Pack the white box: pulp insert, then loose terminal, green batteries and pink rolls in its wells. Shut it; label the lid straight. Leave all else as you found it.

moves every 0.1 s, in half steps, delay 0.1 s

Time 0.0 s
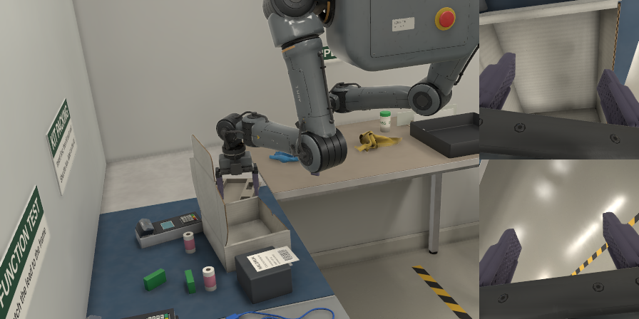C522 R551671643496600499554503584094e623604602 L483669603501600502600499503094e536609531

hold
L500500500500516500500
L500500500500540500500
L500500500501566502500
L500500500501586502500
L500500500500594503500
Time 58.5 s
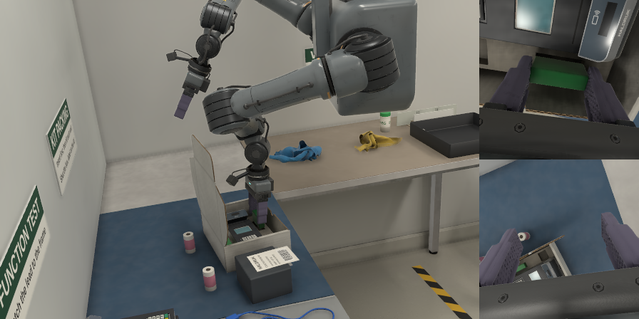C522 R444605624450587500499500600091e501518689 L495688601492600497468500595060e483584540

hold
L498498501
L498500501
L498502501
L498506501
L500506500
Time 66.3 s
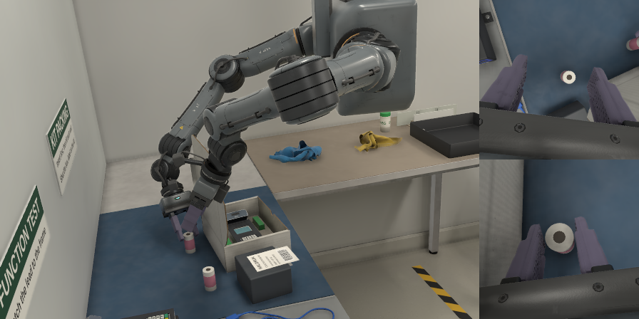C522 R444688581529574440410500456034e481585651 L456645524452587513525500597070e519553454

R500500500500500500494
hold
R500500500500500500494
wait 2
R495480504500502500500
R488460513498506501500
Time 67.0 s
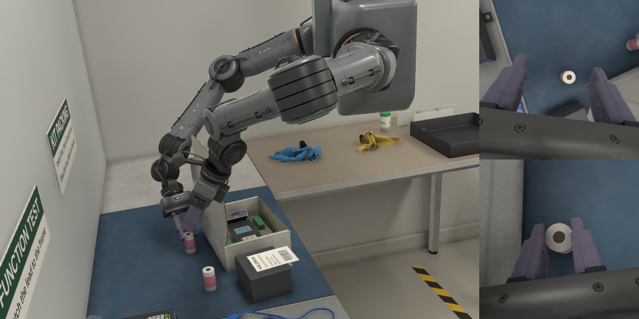C522 R444687581529574440410500457029e481584653 L456645524452587513525500597070e519553454

R468454542497516503500
R452460566495528504500
R447466582495534504500
R453468589494536505500
R466470594494536505500
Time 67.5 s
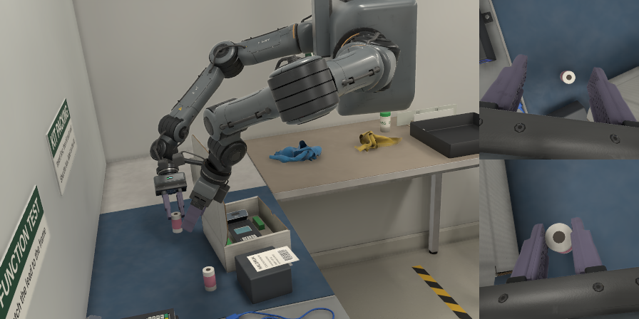C522 R432676599509573432402495481029e483577674 L456645524452587513525500597070e519553454

R481474599494536502500
R505480600494536502500 L500500500
R528484595494536502500
R553482581493536501500
R573478561494536500500
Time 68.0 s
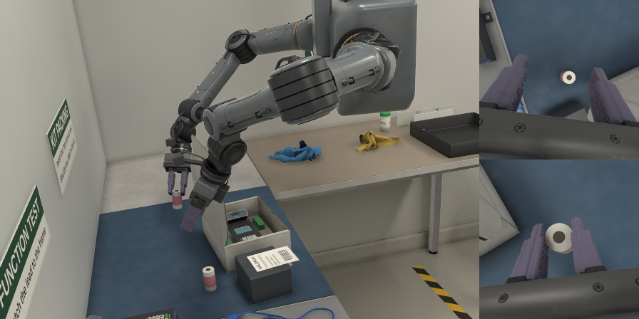C522 R434671623485569430401492514029e495573699 L456645524452587513525500597070e519553453

R583472528496536498500
R588468497497536497500
R580470464499536496500
R569474439498536494500
R551486418498534494500
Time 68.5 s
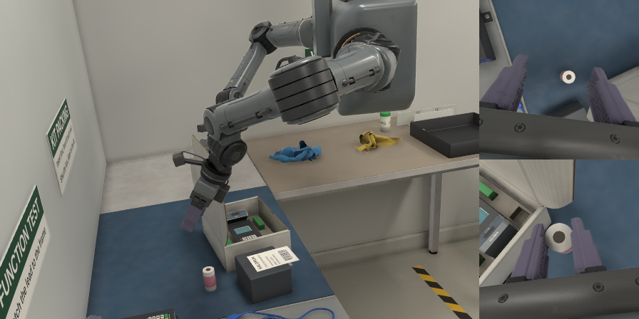C522 R456663624462568437412495548029e516571719 L456645524452587513525500597070e519553453

R534498406500534494500e443524454
R517514405502536493500e424536429
R506534412503536492500
R503558434505534493500
R499572456505532493500
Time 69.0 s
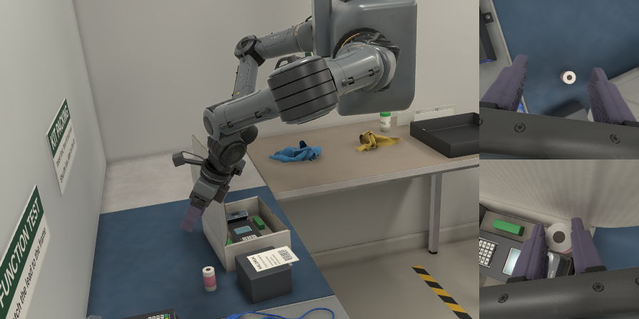C522 R462667600449572453433500574029e502580706 L456645524452587513525500597070e519553454

R498568480503522495500
R499552496502510499500
R500528503
hold
R498500501
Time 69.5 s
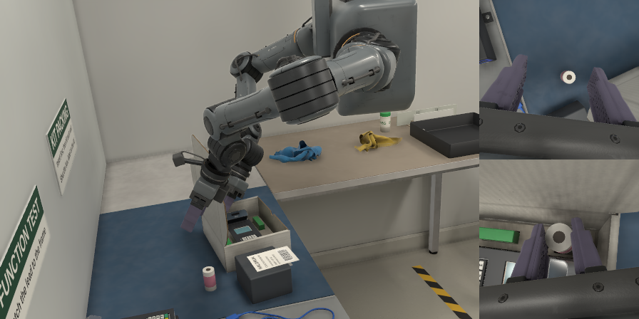C522 R462680596445574462444500583029e497592693 L456645524452587513525500597070e519553454

hold
hold
R497502503502500499500
R495506504
R496506501
R500506500
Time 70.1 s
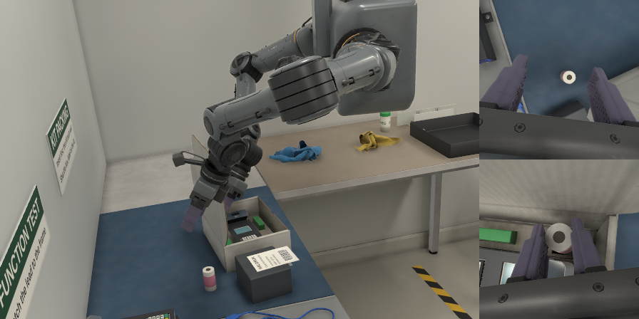C522 R462681596445575463444500583029e497592693 L456645524452587513525500597070e519553454

R502506499
R500506500
R500508500
R500510500
R500514500
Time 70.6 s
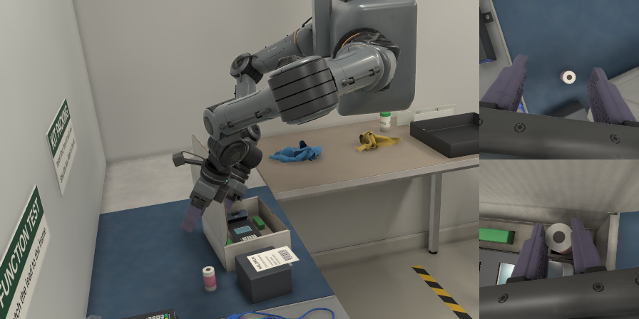C522 R462683596445575463444500583029e497593693 L456645524452587513525500597070e519553454

R500518500
R500516500
R500512500
hold
hold
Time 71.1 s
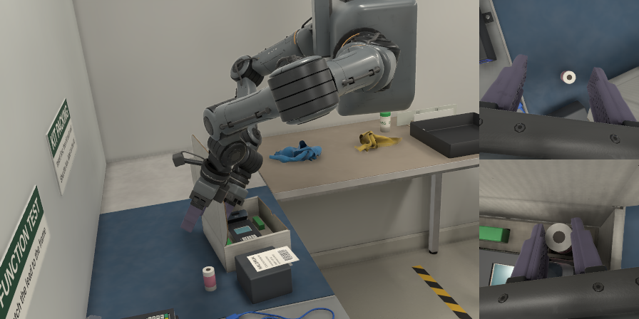C522 R462687596445575463444500583029e497595692 L456645524452587513525500597070e519553454

R500502500501500502513
Re495496494
hold
hold
hold
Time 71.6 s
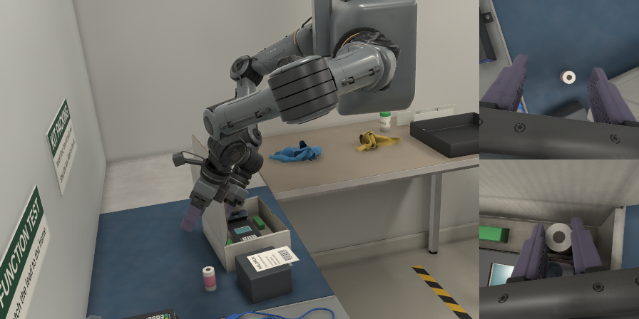C522 R462687596445574463444499583029e497594691 L456645524452587513525500597070e519553454

hold
hold
hold
R505478503 L501504502497508497500
R509454508500500497500 L503508503495518494500
R514440519503498495500 L501512504493526492500
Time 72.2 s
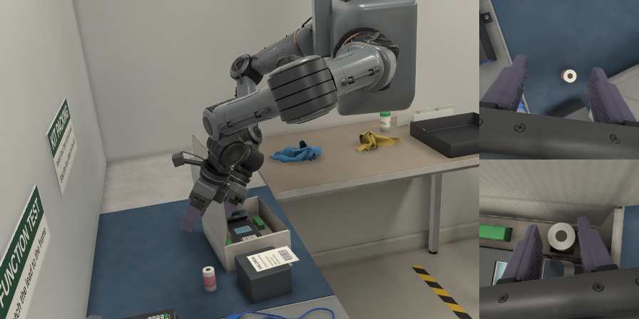C522 R463682597445575463444500583042e497592693 L456646525455588514532501595070e519553454

R519436528506494492500 L501516504494528490500
R527444546508492488500 L504518505492530488500
R531454563509492486500 L504520505491530489500
R534460574509492486500 L505524506491530489500
R534466574509492486500e538448555 L505528506491530489481
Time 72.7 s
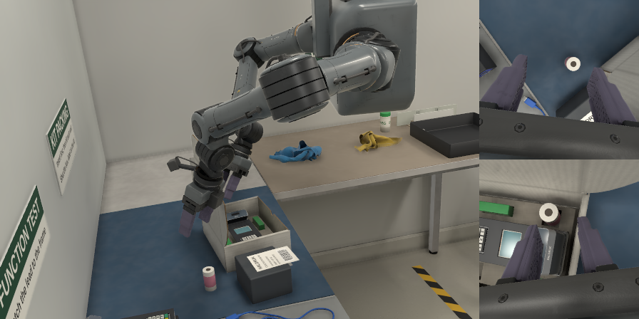C522 R470667611456583465438500579042e504579707 L457651526469593518558504582070e514553457

R526472563509494489500e531456542 L504536507491530489500e473512521
R520478547506494492500e528468532 L502542509491530489473e469524519
R511490525 L504544510491530489500
R504498507502500499500 L506544513491528489500
L509554513489528488500
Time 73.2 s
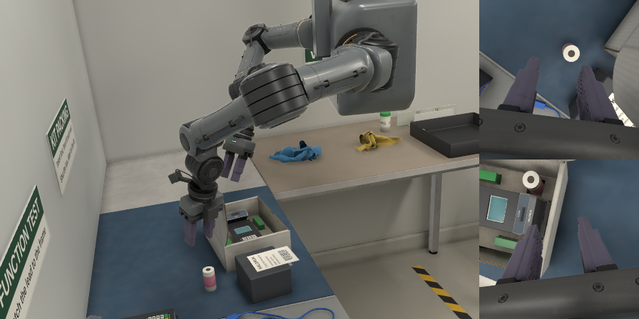C522 R475663622462587468435500576042e510572715 L459663529484597516579503561043e505557464

L510560518491528489500
L511558522492526491500
L509550519495520494500
L505530512497510497500e488524516
hold
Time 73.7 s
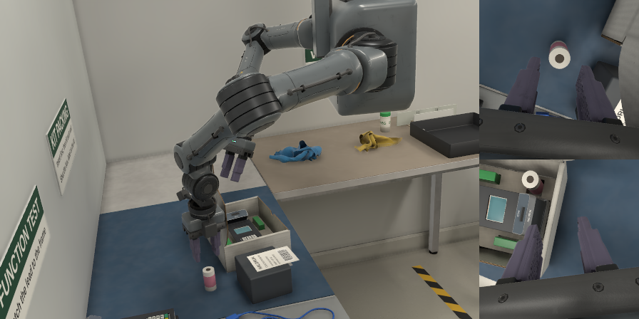C522 R475663622462587468435500576042e509572714 L461676533494599513590500544043e497563473

hold
R500500500
hold
hold
L498520501
L498540501
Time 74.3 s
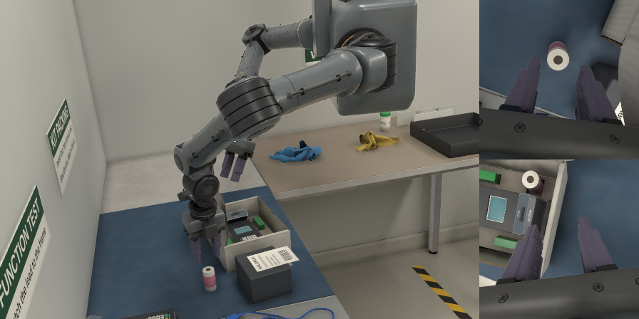C522 R475663622462587468435500576042e509572714 L461678534494599512590500544043e496565474

L500546503
L497544503
L498538501
L500530500
L500518500
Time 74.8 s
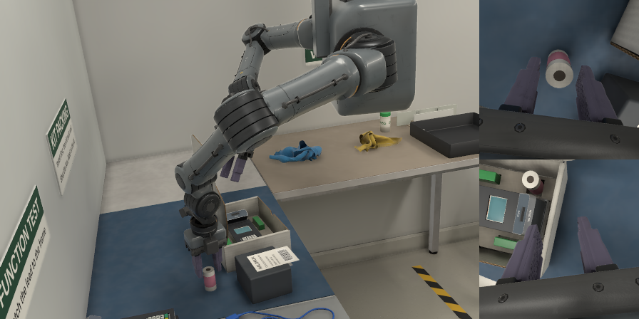C522 R475663622462587468435500576042e509572714 L460689534494599512590500544043e495571477

hold
hold
L499498498500500500494
hold
L500500500500500500494
L500500500500500500494
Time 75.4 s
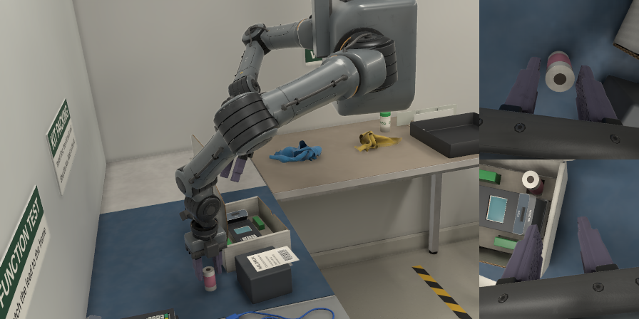C522 R475663622462587468435500576042e509572714 L460690534494599512590500544037e495573477

hold
L500500500500500500494
hold
hold
L500500500500500500494
hold
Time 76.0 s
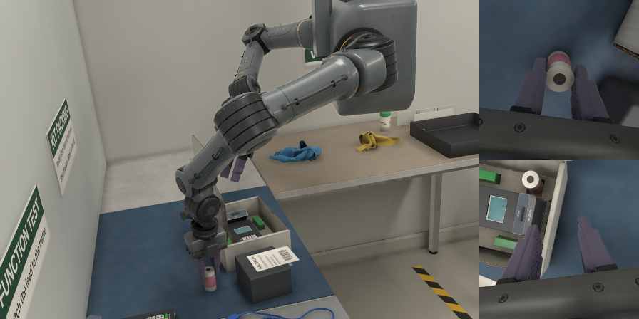C522 R475663622462587468435500576042e509572714 L460690534494599513590500544029e495573477

hold
hold
L500478500500500500494
L502456496500498500500
L507440478506488498500
L517434461509476495500
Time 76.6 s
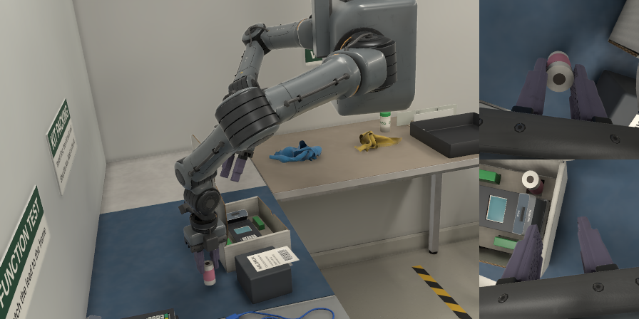C522 R475663622462587468435500576042e509572714 L461684533494599513589500546029e496570475

L531434451510470494500e560460431
L547438456512468492500
L569448479511466491500
L585460505509466492500
L586476534505466493500
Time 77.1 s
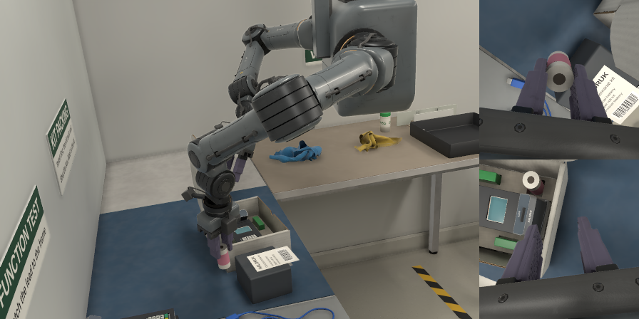C522 R475663622462587468435500576042e510572715 L477666525494597522568488572029e516562455

L579488556503466492500
L568494574502466493500
L559498582498464494500e439510546
L548500588496464495500e416508571
L539502593495464497500e402510594
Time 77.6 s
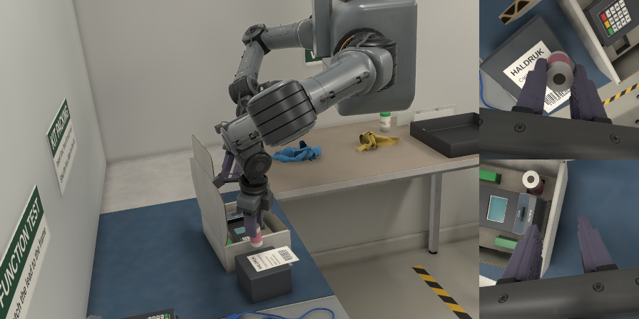C522 R475663622462587468435500576042e509571714 L495664545492598519540485591029e505564464

L535504594492466497500e397512625
L531504595490466498500
L524514594489466502500
L519528585489466502500
L513552563489468502500
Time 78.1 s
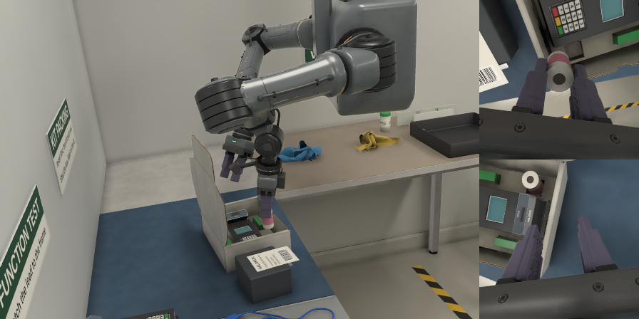C522 R475663622462587468435500576042e509572714 L502668570488599507509494599029e482570504

L507572539489470502500
L505566517493480504500
L501548504497492503500
L499526498
hold
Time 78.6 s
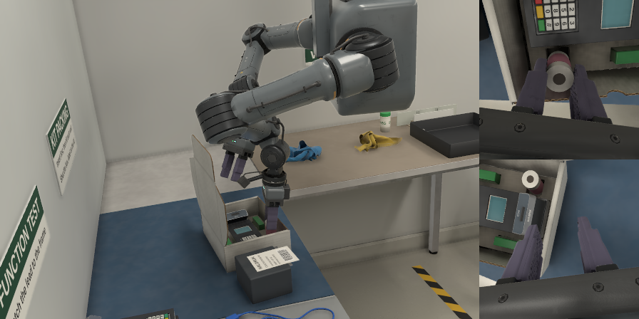C522 R475663622462587468435500576042e509571714 L503682576486599499493500600029e481581518

hold
hold
L498502501
L498504501
L498506501
L500508500
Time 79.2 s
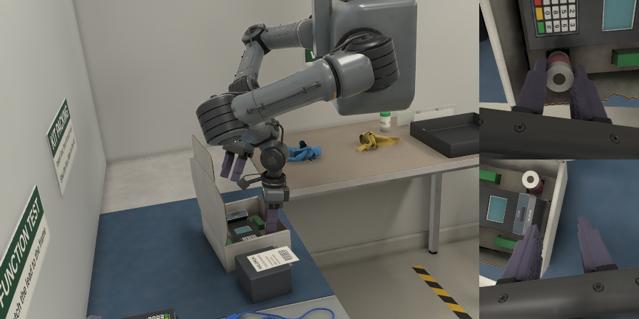C522 R475663622462587468435500576042e509572714 L503683576486599499493500600029e482582518

L500510500
L500510500
L500514500
L500518500e500504503
L500516500
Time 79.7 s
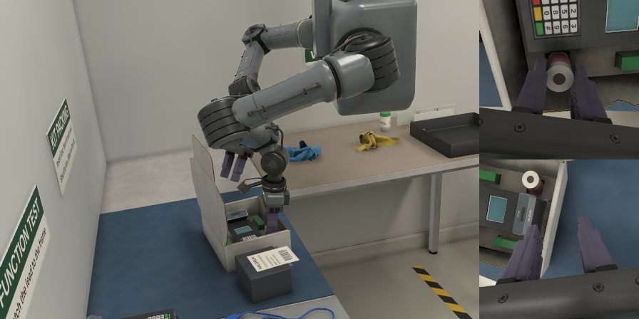C522 R475663622462587468435500576042e509572714 L503687576486599499493500600029e482584518

L500510500
hold
L500502500
hold
hold
L500500500502500499512
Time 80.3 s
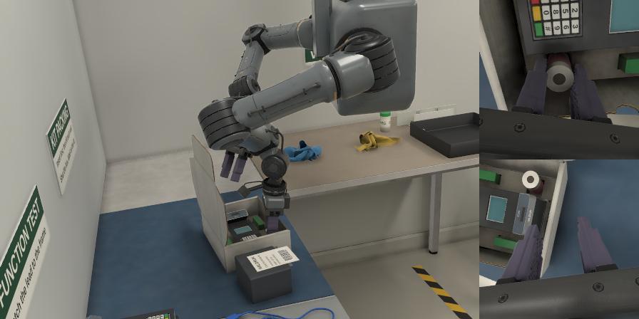C522 R475663622462587468435500576042e509572714 L503689576486599499493500600029e482585518

hold
hold
hold
hold
hold
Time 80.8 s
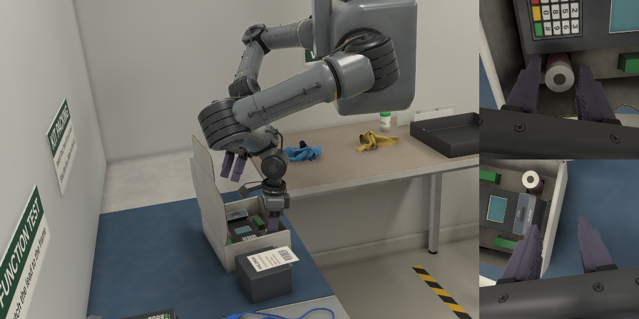C522 R475663622462587468435500576042e509572714 L503689576487599500493499600041e482585518

L500474500
L499444498500502500500
L491424489499514498500
L480416480499526498500
L473412473499532498500
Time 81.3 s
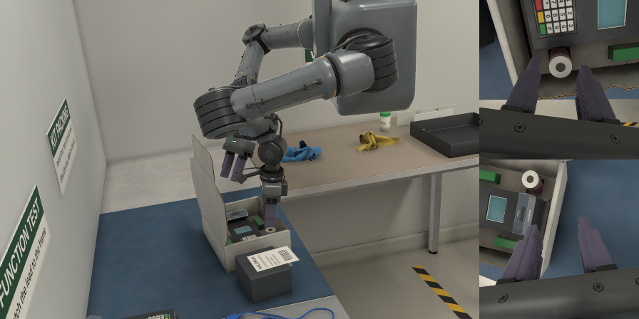C522 R475663622462587468435500576042e509572714 L502675574487599501501500600041e481578516

L471414470500534497500
L471416470502536499500
L468418467502536499497e520428432
L465420464503534497500e530432423
L463424461503534497500
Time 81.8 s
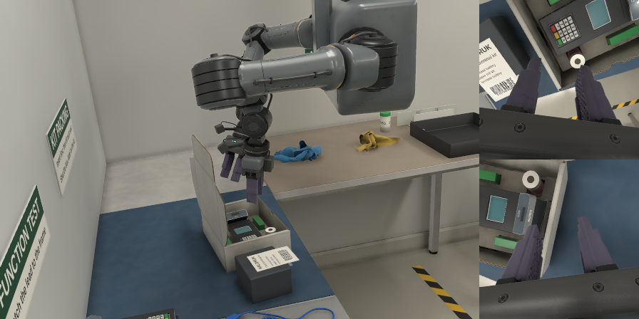C522 R475662622462587468435500576042e510571714 L493651566489599505534498594041e483558498

L463430452504534499493
L459434448506534500490
L451444442506536500500
L442456437507536499500
L432470438508534501500
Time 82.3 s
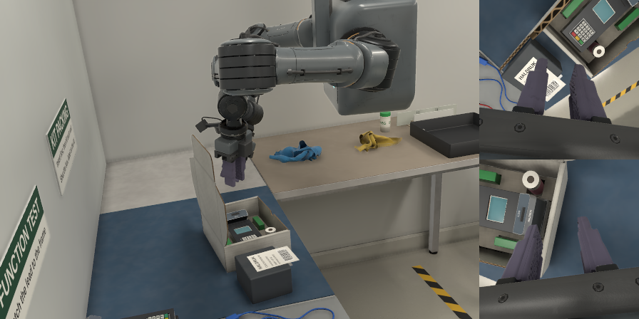C522 R475663622462587468435500576042e510571714 L479632549494599515566493575028e501546470

L421482444508534503500
L412490458508534503500e517496485
L405496471510534505500
L403498484511534506500
L406502490511534506500
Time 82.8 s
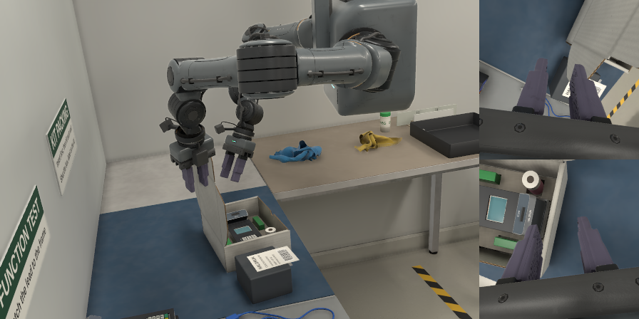C522 R475663622462587468435500576042e509572714 L455629538497597526586489549028e505546466

L409506497511532509500
L413506502512532511500
L420508503512532511500
L422508505511532512500
L417508506511530512500
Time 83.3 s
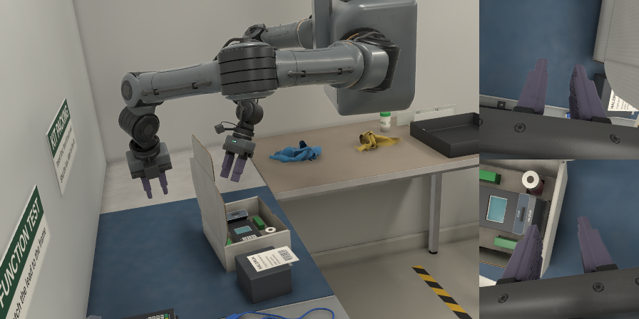C522 R475663622462587468435500576042e509572714 L433631538499593536597493522028e498548474

L416512507509528511500
L422512508505520509500
L435510504502512506500
L463506501
L487500501501500502500
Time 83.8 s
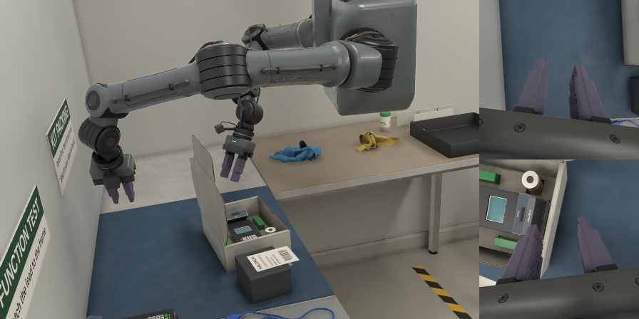C522 R475663622462587468435500576042e509572714 L413634540500591542600499502028e486551491

hold
hold
B499500500
B494496505
B486488515
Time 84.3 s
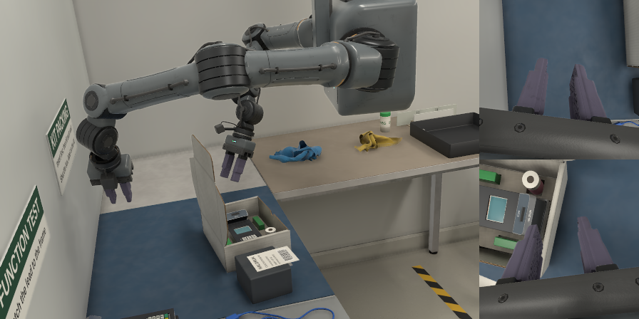C522 R475662622462587468435500576042e510572714 L413634540499591542600500503028e486551493

B476480525
B466473533
B459467540
B456463545
B454462547
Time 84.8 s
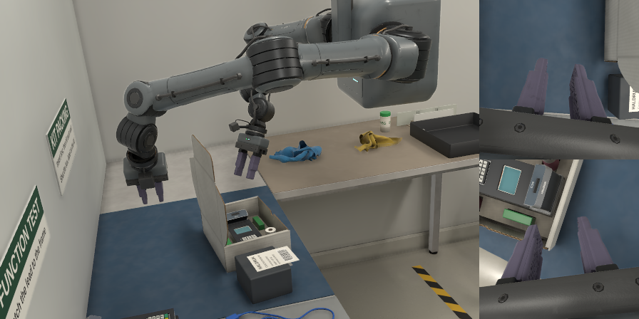C522 R489663624466587463427500568042e511571720 L437634535494591542599500515028e511551497

B454462546
B457464543
B462469539
B468475532
B477482523
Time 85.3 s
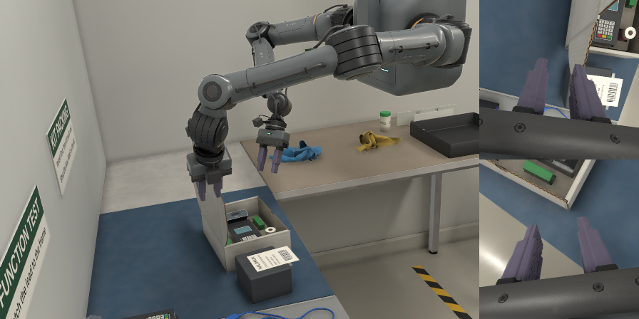C522 R506663631473587458416500555042e513572729 L470634535487591541595500531028e551551509

B487490513
hold
hold
hold
hold
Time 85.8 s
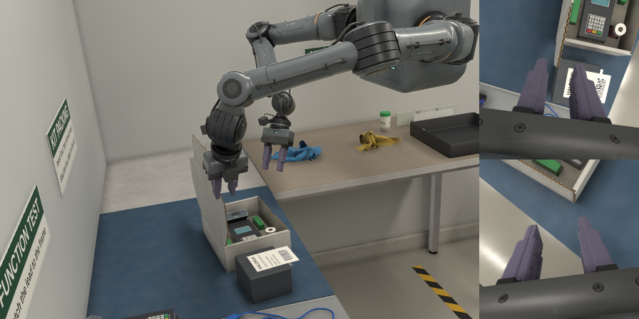C522 R509663632474587457415500552042e513572731 L476634534486591540594500534028e561551513

hold
hold
hold
R475488496500490500500
R447474491503478500494
R426464488504470499500
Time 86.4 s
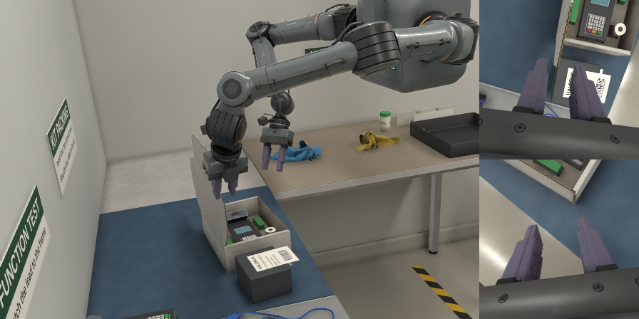C522 R506661631476587456412500547042e513569731 L477634535486591540594499534028e561551513

R416458486504466499485
R412458487504464499500
R410458486504464499487e479464470
R410456486503464500500e478462460
R410456486503464500500
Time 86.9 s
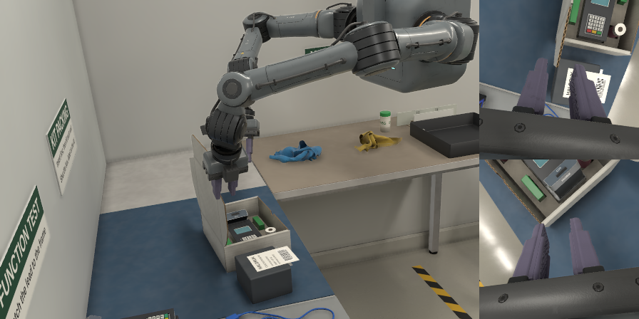C522 R482649627492589454401499515026e508559724 L476634535486591540594500534028e561551513

R410460489504464499500
R412460487504464499500
R410460486504464499500
R412464487503466500500
R423468488503472500500
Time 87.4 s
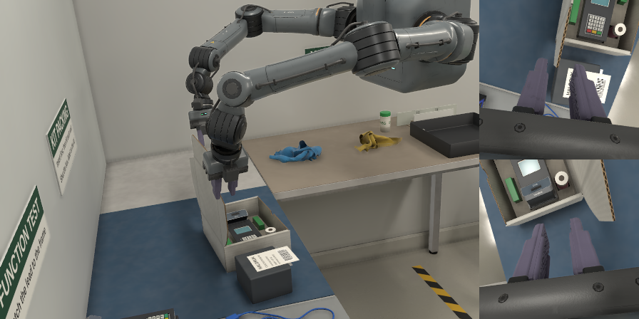C522 R457638624509590458402500480026e501552702 L476634535486591540594500534028e561551513

R440474492503478500500
R466484495501486502500
R489496499
hold
hold
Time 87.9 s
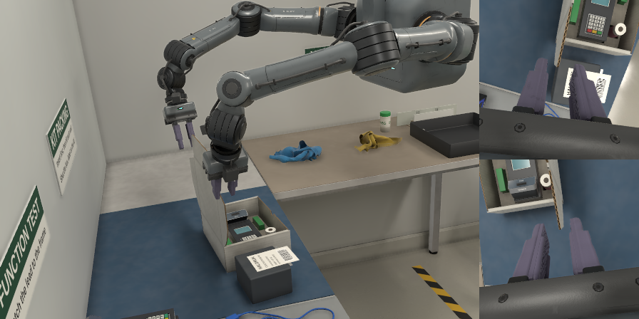C522 R446633622515591460406500466026e500549689 L476634535486591540594500534028e561551513

R502514493500500500497 L498512507500500500496
R505528488500500500496 L496526514500500500494
R507534486 L498534515
R505532485 L496532514
R504530486 L493528514
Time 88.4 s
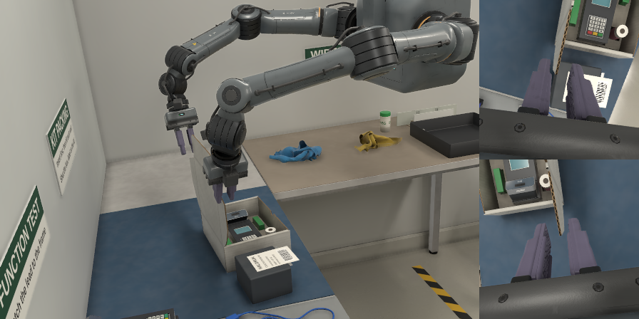C522 R447638620515591461406500466022e500552688 L476639537486591540594499534022e560554514

R505528488 L495528512
R504526489 L496526514
R504524489 L496524511
R502514493 L497514505
hold
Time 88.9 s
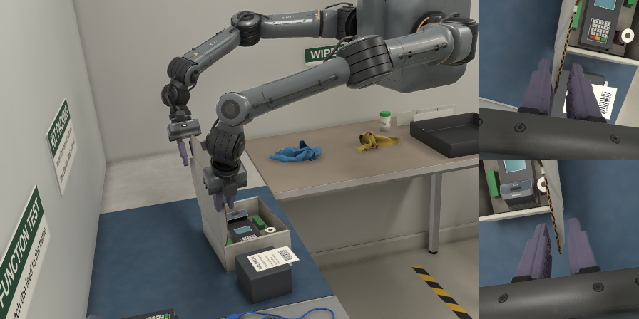C522 R449646616515591461406500466022e499557685 L475647541486591540594499534022e557559516

L500500500
R500500500500500500486 L503500500500502500486
hold
L500500500
hold
